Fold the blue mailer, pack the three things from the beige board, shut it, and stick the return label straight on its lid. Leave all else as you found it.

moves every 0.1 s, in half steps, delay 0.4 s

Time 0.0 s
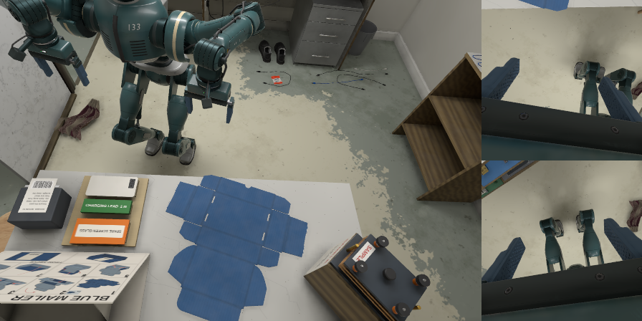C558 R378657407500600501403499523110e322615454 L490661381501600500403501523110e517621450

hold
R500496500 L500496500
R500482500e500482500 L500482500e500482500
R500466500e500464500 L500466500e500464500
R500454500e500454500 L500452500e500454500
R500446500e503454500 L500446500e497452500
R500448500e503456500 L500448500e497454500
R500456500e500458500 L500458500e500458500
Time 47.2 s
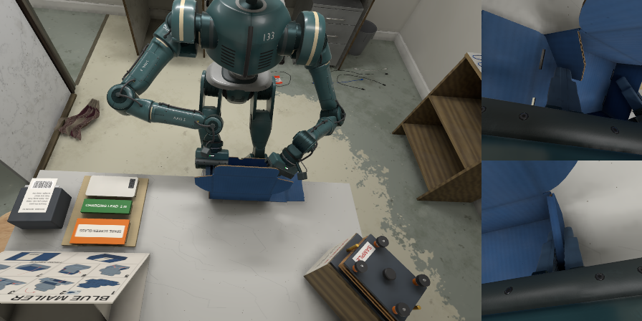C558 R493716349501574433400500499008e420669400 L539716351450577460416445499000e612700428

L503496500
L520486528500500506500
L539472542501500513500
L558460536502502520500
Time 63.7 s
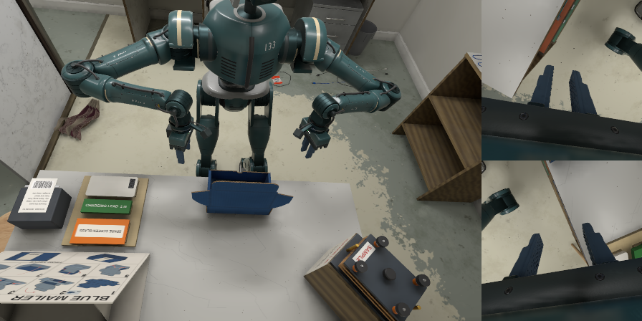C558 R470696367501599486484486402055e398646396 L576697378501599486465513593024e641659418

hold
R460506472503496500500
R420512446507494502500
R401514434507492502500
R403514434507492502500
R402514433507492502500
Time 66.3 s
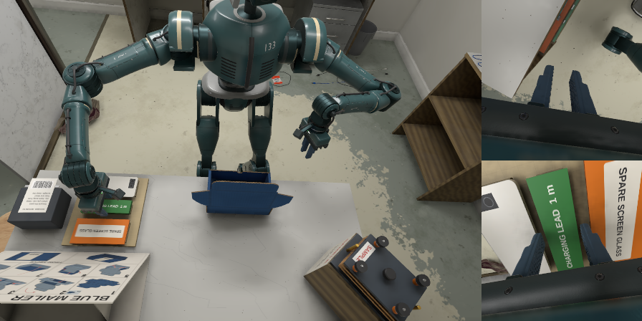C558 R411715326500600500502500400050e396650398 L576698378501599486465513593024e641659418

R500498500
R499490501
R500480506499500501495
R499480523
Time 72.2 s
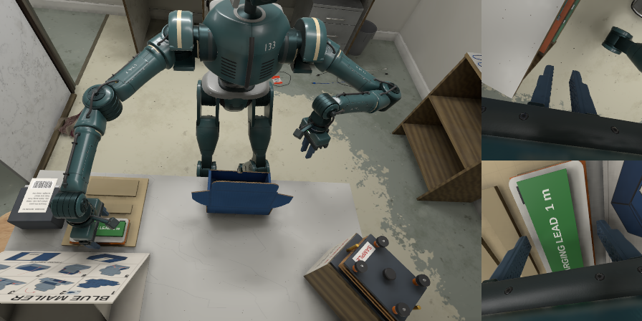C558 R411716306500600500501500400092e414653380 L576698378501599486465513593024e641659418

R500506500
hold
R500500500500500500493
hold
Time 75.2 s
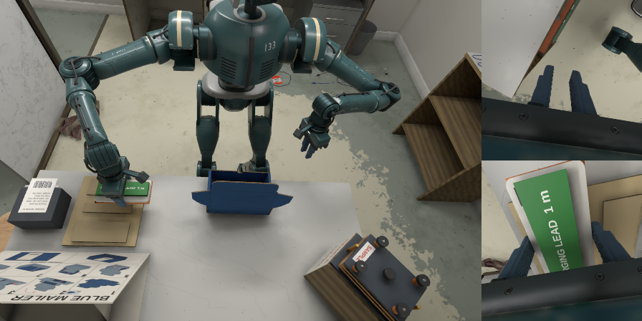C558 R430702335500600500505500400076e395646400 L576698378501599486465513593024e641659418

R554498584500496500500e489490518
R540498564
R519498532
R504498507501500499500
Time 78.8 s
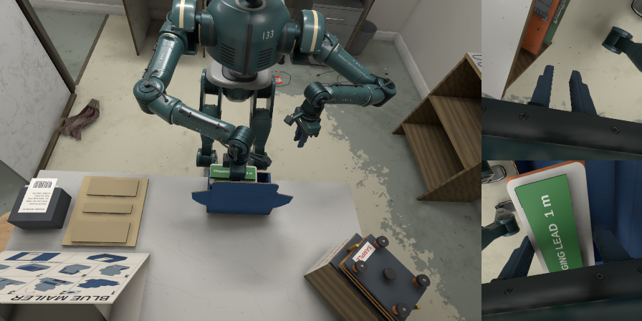C558 R515701350499600501501501400076e448648387 L571698389500599486473513595024e639659424

hold
hold
R499500499
R500500497
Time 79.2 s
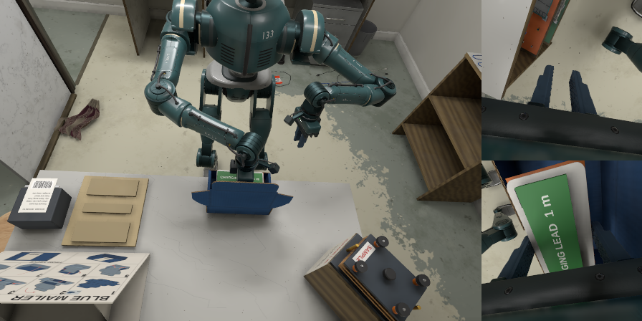C558 R519701346500600500501500400076e456648386 L571698389500599486473513595024e639659424

hold
hold
hold
R499514496
R499530490
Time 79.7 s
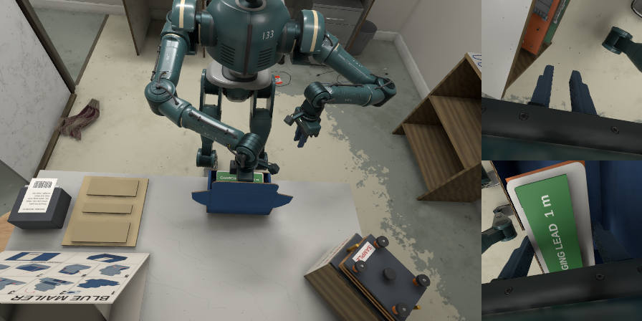C558 R519702346500600500501500400076e456648386 L571698389500599486473513595024e639659424

R499548493
R500558497
R501562501e504526504
R500554500e506522503
R500538500e503516503
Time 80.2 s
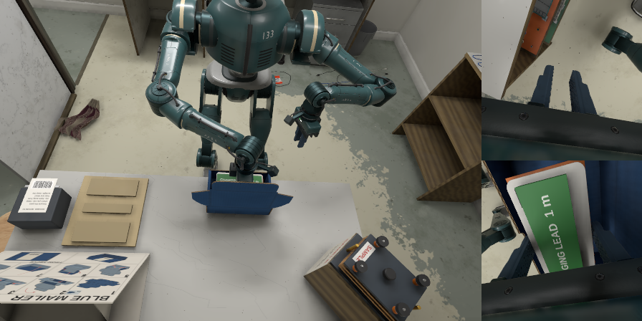C558 R519705345500600500501500400076e457650386 L571698389500599486473513595024e639659424

R500524500e504512502
R500512500e501506501
R500510500500498500510e501504501
R500506500500498500508
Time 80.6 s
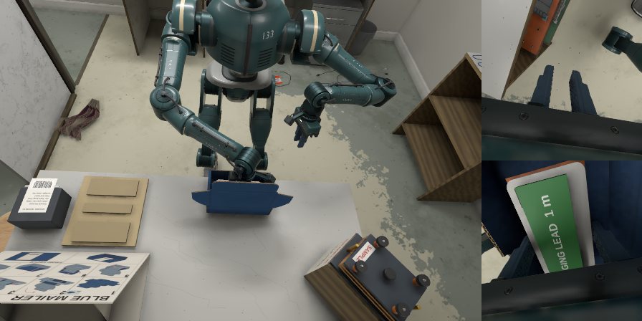C558 R519717344500600500501500400076e458656387 L571698389500599486473513595024e639659424

R500502500500500500500
hold
R499494501 L499494493500500503503
R499456501 L493466463501506516500
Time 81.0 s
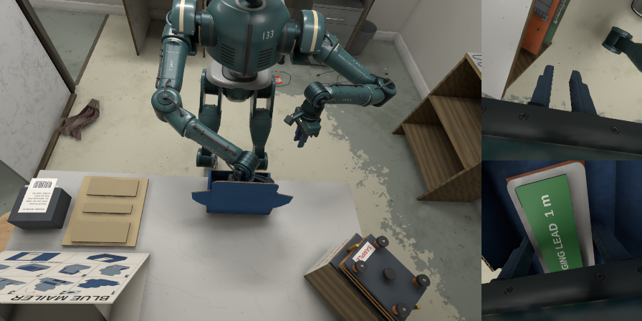C558 R519722344500600500501500400081e458657387 L571698389500599486473513595024e639659424

R497414500500500500493 L488434429500512530500
R486398502500500497500 L485422413500514535500
R470406506502500493493 L482428413502512534500
R450412508500500489500e430460505 L479440413502512531500
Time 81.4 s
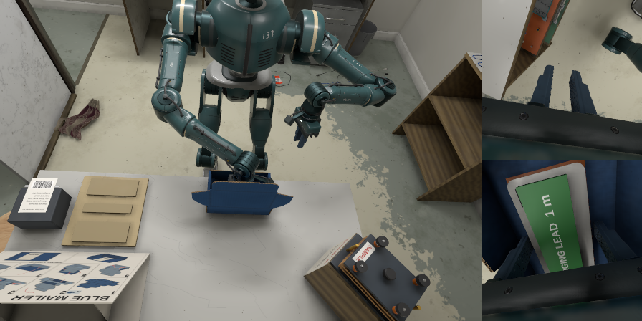C558 R519721344500600500501500400084e458657387 L571697389499599486473513595027e639659424

R432414506502500485493e410466515 L479452416500512527500
R402406498501500475500e389474527 L479466416499512523500
R382404487501500466493e372482545 L479478419501510518500
R375414477502500458500 L476490421502510514500
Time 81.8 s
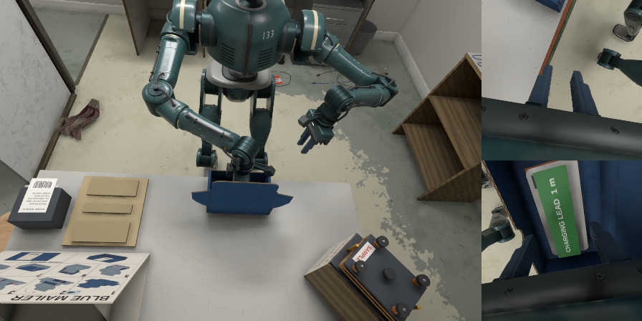C558 R516702345502600500501500400070e452649386 L568683372476596488479507598027e637656420

R389434469503500451493 L475498423502510511500
R422468458502500452500 L476502421500510508500
R458504449503500456493 L473506424501510507500
R481534436502500458500 L473510427500508506500
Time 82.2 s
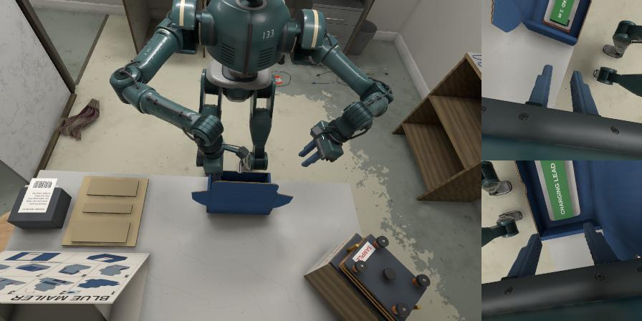C558 R497682345520598500501499400056e429643392 L564675354459591492487502599027e630656411

R490548430501500460493 L474512431500508503500
R496538452501500475500 L483510456
R499516482500500492493 L493504484
hold
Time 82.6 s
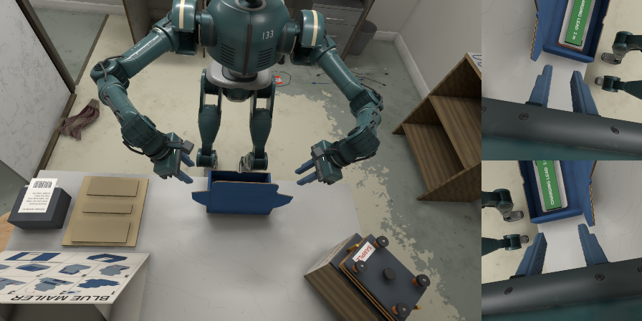C558 R479674336552586501501500400041e416648399 L558675338452587498495500600027e617655400

R501498501
hold
hold
R516516499500500500493 L490522498500500500494
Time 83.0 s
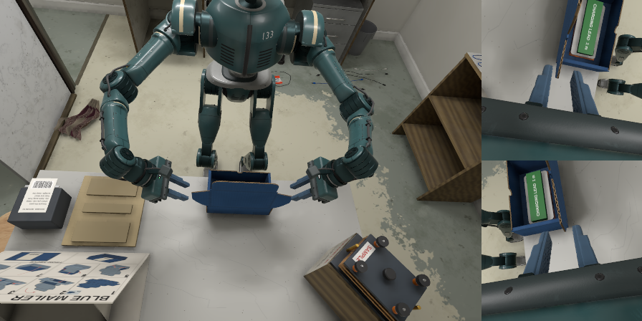C558 R478681326567574502502500400027e421654397 L554677328450587500499499600027e607653394

R533534497 L479546495
R541544494 L475558493
R537538496500502500480e514508492 L478552494501500501479
R523522498e509504495 L485532498
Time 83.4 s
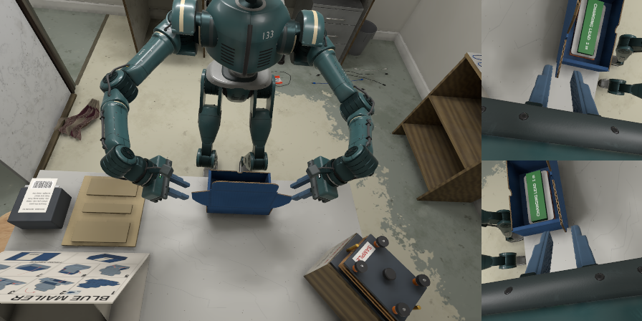C558 R478681326567574501501500400027e421653397 L554676328450587500499500600027e608653394

R507506499
hold
R501500501500504500500 L499500501500496500500
R501502507501526501500 L497500506500474500500e529504514
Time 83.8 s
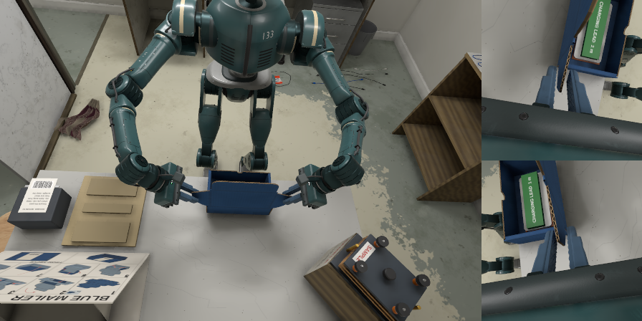C558 R485689326567574501501501400012e425656396 L550687327450587500499499600012e605658394

R502502514500552503500 L497500511500448497500
R506502521500568503500 L494502517500432497500
R509502522500572503500 L492502515500428497500
R512502522501574501500 L490502515501426499500e518526519
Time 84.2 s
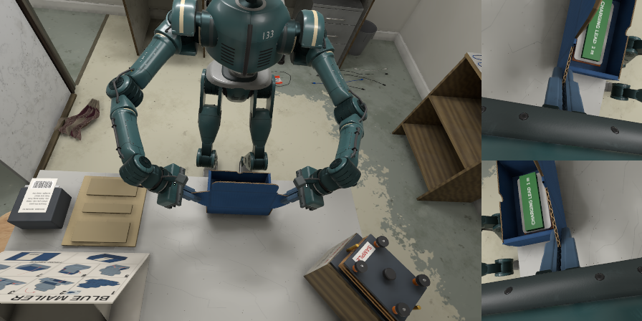C558 R486689325567574500500500400002e424657396 L549688327450586500498499600002e605658394

R515502519501572501500e481496515 L488504514501428499500e494540511
R518502516501570501500e507520499 L487504512503428497500e482530501
R519502515501570501500e532546487 L485504511503426497500
R525500512501580501500e561554468 L481504509503418497500
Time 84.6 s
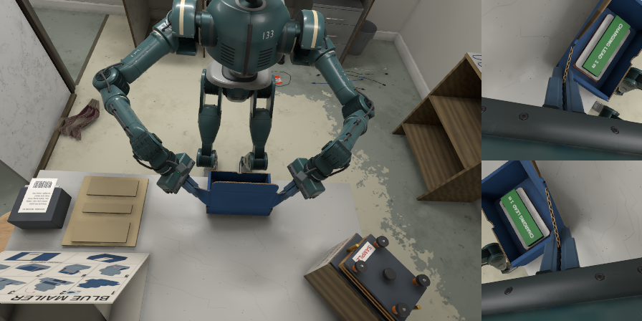C558 R487689329560574470456500410002e411658406 L548688330455587478455500589002e615661401

R528498510501590501500 L478504509503410497500
R530498505499586499500 L479504506501416499500
R527500505496570498500 L481506506497430500500
R518504511482542498500 L487510512484456501500e465526497
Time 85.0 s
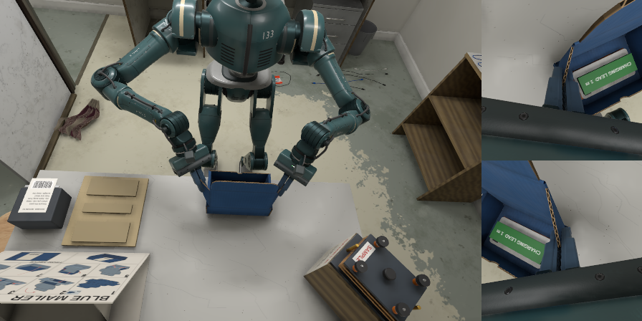C558 R490689333536574444416500445002e410662407 L546688333473586457415500553002e614667402

R509510516469518499500 L494516520469480499500e501540518
R505518523453504500500 L499524528455496498500
R503524527445500499500 L500530533446500498500
R502528526441498501500 L502536531442502496500
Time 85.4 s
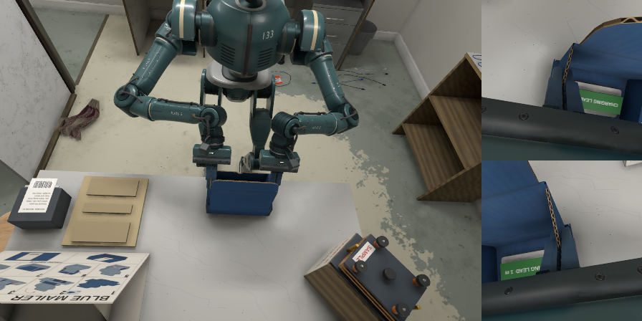C558 R495690335498574432400500504002e428669398 L542688334502586449400499496002e602668396

R502530523442496502500e486538532 L502540528442504494500
R499528520446490507500e485528528 L503540524447508490500
R498526515453486511500e485522525 L503538521455510487512
R500516508471490507500e492514515 L502528514472508488500
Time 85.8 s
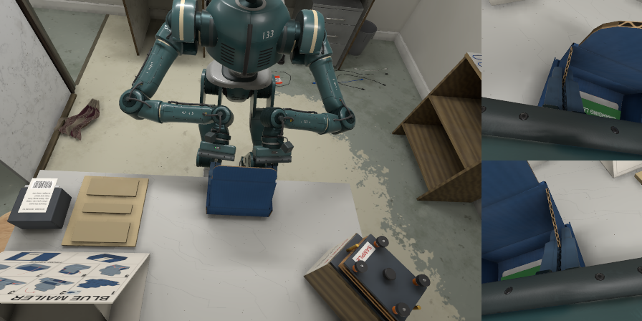C558 R496694339492548413401504512002e427676402 L541691340506565424401495487002e606677403

R503506503489496502500 L501514504
R500500500
L500500500500500500515
L499496517500500500500
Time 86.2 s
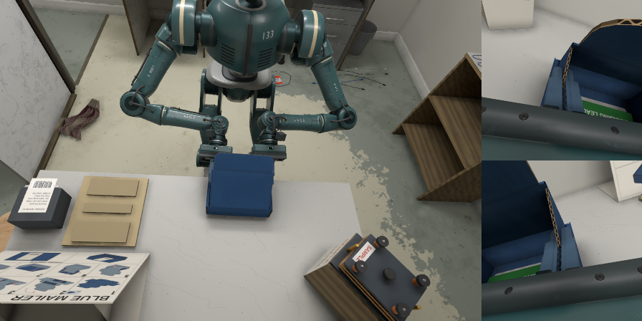C558 R495700344497510401400503504002e424683408 L541697345503530405400495495004e613685413

L500494538
L500490550e504504507
L503486547501500499522e506498503
L520476528520506495500e530472500
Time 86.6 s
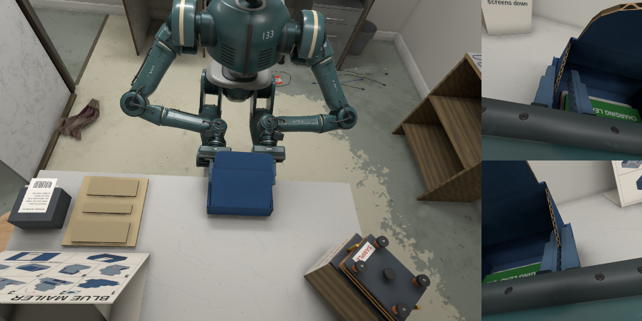C558 R495701344499506400400503502002e424684409 L541699346502526403400497497023e614686414

L539468510543514493500
L545462502553522489500
L540462501554528488500
L533458500554532485500
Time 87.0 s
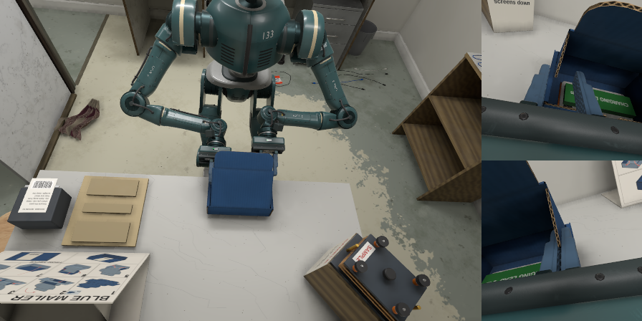C558 R495701344499506400400503502002e424684409 L541697355502526404400497497038e615687415

L511442498553544472500
L489426497551560461500
L468424495550574454500
L454432491547584451500
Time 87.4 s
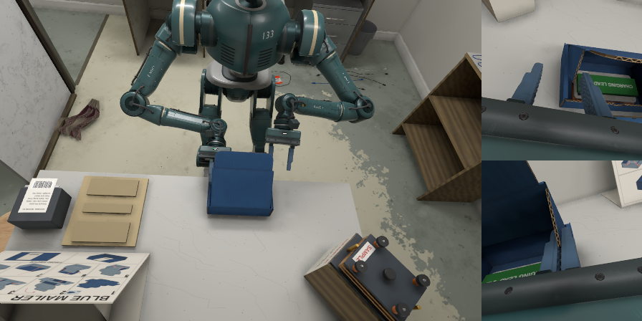C558 R495701344499506400400503502002e424684409 L550689356492557418401504512052e627673415

L428456485541588456500
L403482481538586465500e379446429
Re501500499 L383500480534578472500e366436441
L379502481528568477500e354438455
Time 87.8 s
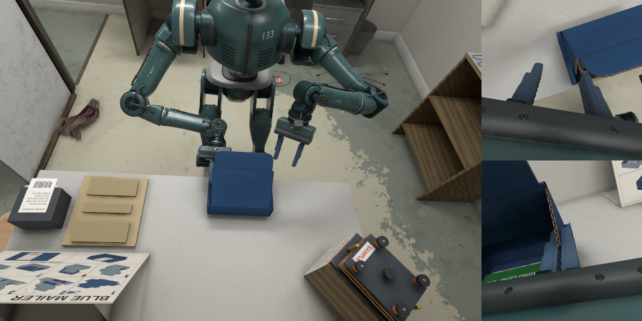C558 R495701344499506400400503502002e424684409 L549676355485585450418518554051e624655405

L394516486523550481500
L415538494519534485500
L453548505506518492500
L482544516492506497500
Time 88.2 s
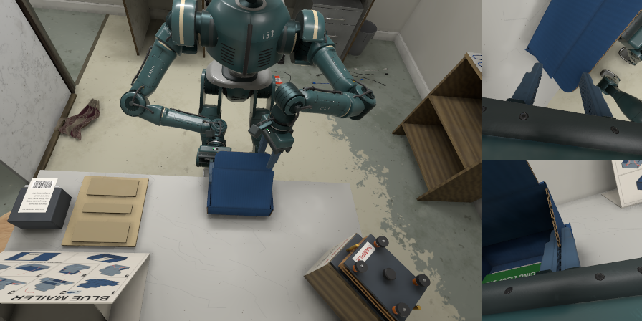C558 R495701344498506400400502502002e424684409 L530670351491598484471512595052e599641390

L499540517483500499500
L502544511480498499500
L503544497480498499497
L503542486480498499500
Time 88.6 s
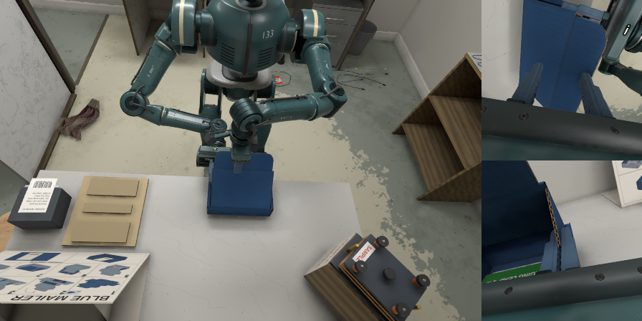C558 R495701344499506400400502502002e424683409 L512676350500600499499501600052e576638386

L502536482483498499495
L504530480486498499491
L503528483494498500500
L503526486501498501491
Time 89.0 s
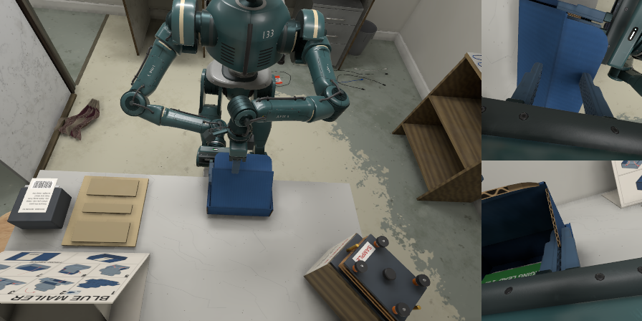C558 R495701344498505400400502502002e424683409 L512683353500599487500513599052e580642386

L503522486493498501500
L505520485477498499487
L505518482466498499500
L506516483463498499490e521500502
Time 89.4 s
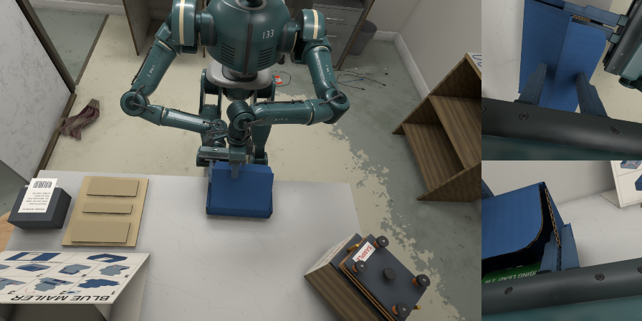C558 R495701344498506400400502503002e424683409 L512688350500598480500520598042e581645386

L505514485463498499490
L506512486466498499500
L506512489476498501500
hold
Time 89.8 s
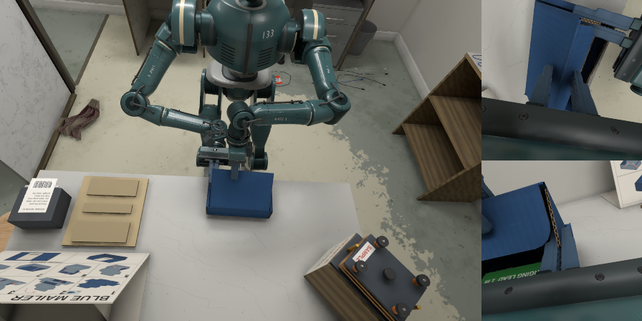C558 R495701344498505400400502502002e424683409 L511690348500594467500533594025e583645387

hold
hold
R500500500500500500500
hold
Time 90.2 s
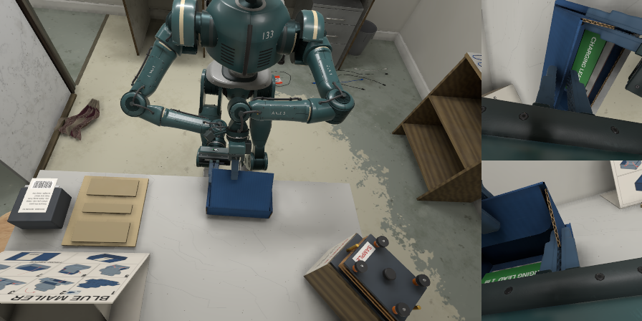C558 R495701344497506400400502503002e424684409 L511690346500584446500554584016e586645387

hold
hold
R500500500500500500510
R500500500499500499508
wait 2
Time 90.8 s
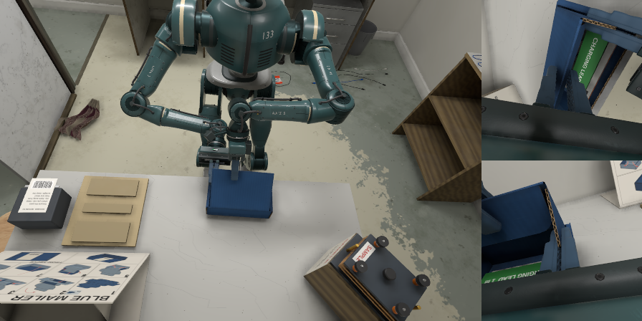C558 R495701344497506400400501503002e424684409 L511690346500584445500555584016e586645387

hold
L500500500500500500500
hold
hold
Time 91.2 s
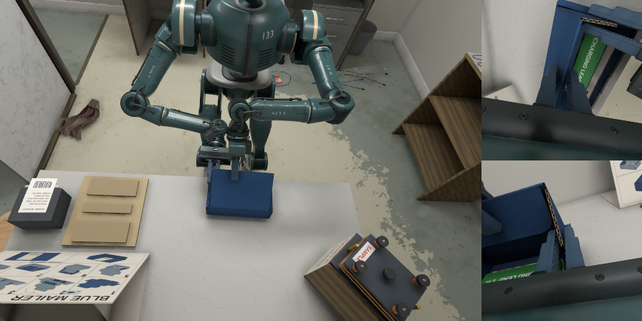C558 R495701344497505400400502503010e424684409 L511690346500584445500555584016e586645387

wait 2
R501498501 L503506497501498501500
R501498510500498500500 L504508496501496501500
R503498538 L504510496
R502498567
R502496567e497512514 L503508497500500500496
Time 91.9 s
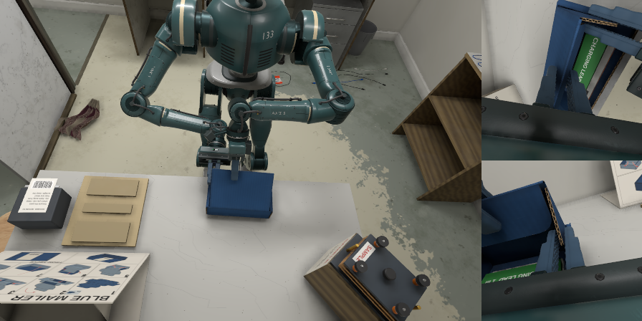C558 R495701344497505400400502503010e424684409 L511690346500584445500555584016e586645387

R498498548500500500516e497506508 L504508499499500499490
R485500525498500504500 L504516504489498500500
R471500507500500508500 L504522510480498499507
R477500499 L504522507486498499500
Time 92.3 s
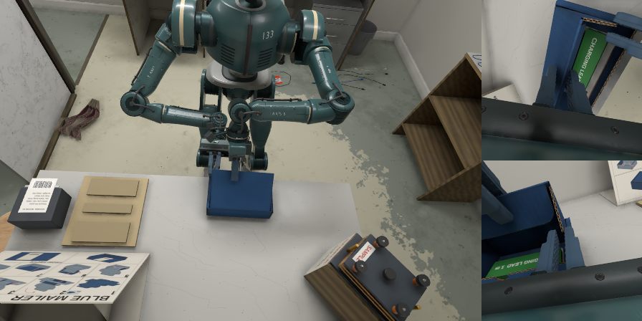C558 R496700353499506400400502501010e423686411 L512691346500584445499555584016e586645387

hold
hold
L500500500500500500500
hold
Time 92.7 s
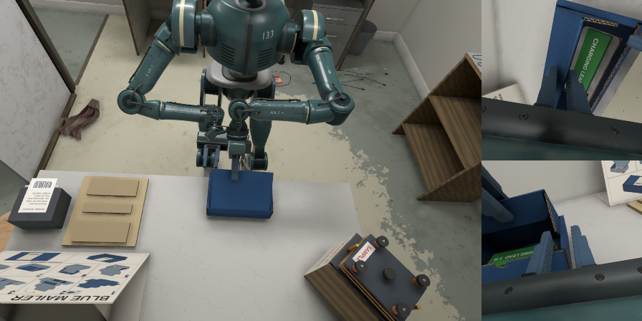C558 R492700358498505400400498501026e420685413 L512693347500578437500563578018e587646387

hold
hold
hold
R463502499500498511500 L503520506480498499500
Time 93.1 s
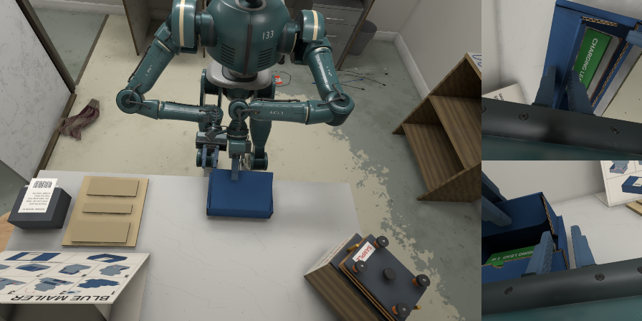C558 R492700358499505400400498501026e419685414 L512693347500577436500564577018e587647387

R424502497499498525500 L504540513460498501500
R393502496499498537500e412438544 L501548516457500501500
R381502496499498540500e410426553 L501540510466502502508
R371504497498498542500e413424570 L503526506497504500500
R367504498498498545500e421424582 L504514504530506497515
R369502497498498545500e435428585 L504506507547504497500
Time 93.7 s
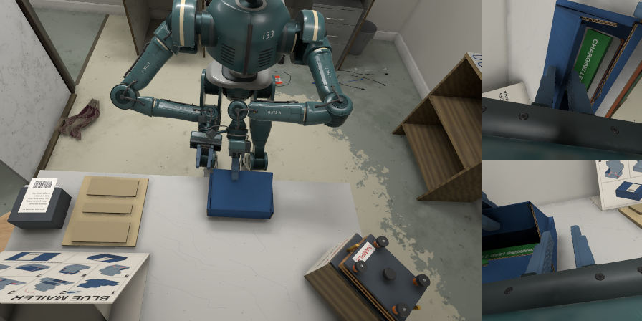C558 R484700358499505400401489501026e412681417 L512696349500567426499574567018e587650387

R373502495497498544500e450436582 L502504514552502498508
R380502497498498542500e465444574 L501506518557502499500
R381502499498498542500 L499506520559500499506
R383502497497498544500 L501512521558500498500
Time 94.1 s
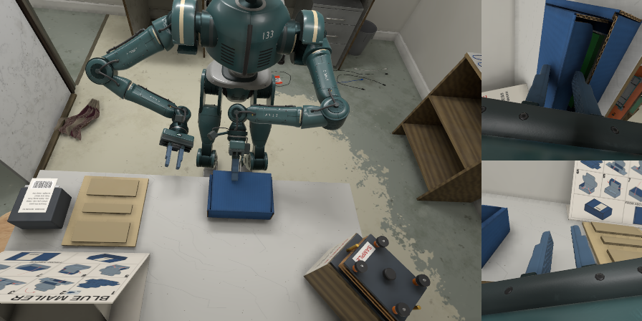C558 R457701357499503400409459499026e393665431 L512702351498564423501577564035e587653388

R381502496497498547500 L499516520554500499500
R377502497498498548500 L499518517541500500500
R376502498498498551500 L498520513530500500500
R373504498499498555500 L498524507518500499500
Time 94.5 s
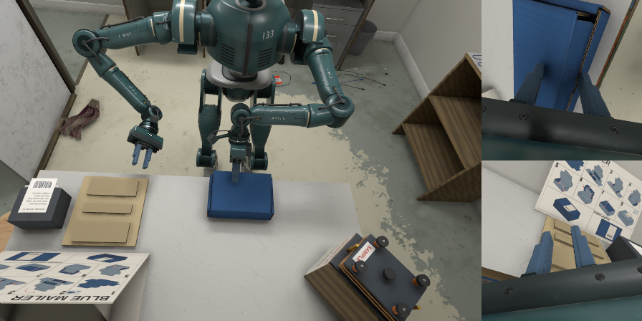C558 R431701357500502400426433499026e385653447 L513702354499589455502545589050e588650388

R371504497498498557500 L500524503508500500503
R369504497498498557500 L500522503
R377504497498496554500 L501518499
R424502497500498535500
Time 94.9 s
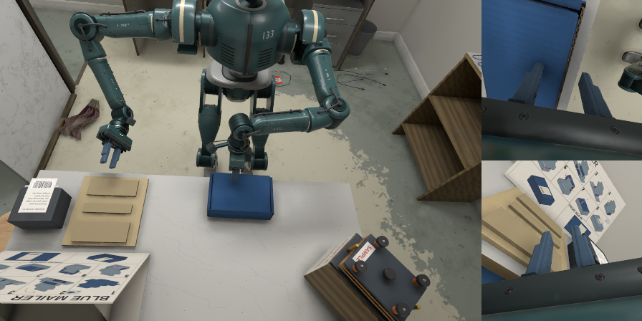C558 R404702356502500400455411499026e383646457 L513706357499599484503516599050e585652388

R473502498 L500508500501500499477
L501488501
L510466502501500499460
L554446496500500500460
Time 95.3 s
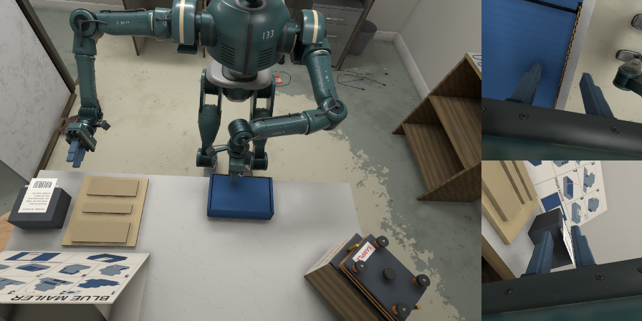C558 R377702356504500400494400500026e383646458 L513709357499599487503513599053e585654388

L602444490500500500466e594468516
R501498501 L631456488e614470528
L632470492501498501500
L632486501498494507500
